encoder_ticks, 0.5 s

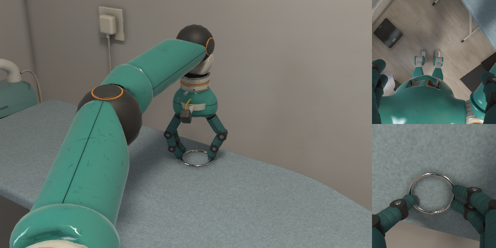R joints 124 33 105 35 86 93 72, 665 -468 900, 5 -2 -100, 38 93 0, 49, tips 0 -34 145, 12 33 146, -12 31 147. L joints 167 36 -78 65 -45 115 -12, 370 -39 1231, 0 0 -100, 0 -100 0, 126, tips 0 75 145, 12 -74 147, -12 -74 147. Torso joints 356. Camera -236 -294 1385, 90 -15 -42, -17 -98 -1
3460,2421,3239,2443,3025,3104,2863,49,0,-34,145,12,33,146,-12,31,147,3953,2454,1165,2789,1531,3359,1911,126,0,75,145,12,-74,147,-12,-74,147,356

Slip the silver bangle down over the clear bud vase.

3455,2423,3195,2436,3064,3125,2867,34,0,-3,134,12,11,140,-12,5,139,3952,2455,1165,2791,1531,3358,1912,126,0,75,145,12,-74,147,-12,-74,147,356
